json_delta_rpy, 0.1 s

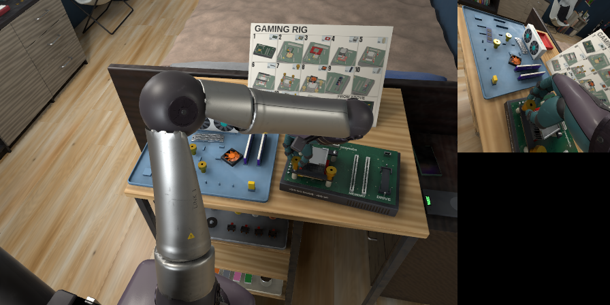R 468 -117 120, -4 4 -100, 65 76 0, 15, tips 14 31 124, 24 62 125, 6 60 125, -10 43 56, -22 42 51. Base. Camera -109 -193 774, 62 28 -73, 33 -94 -8

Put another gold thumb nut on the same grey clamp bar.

{"arm": {"position": {"x": 0.1, "y": 0.1, "z": -1.9}, "grip": 0.00}}
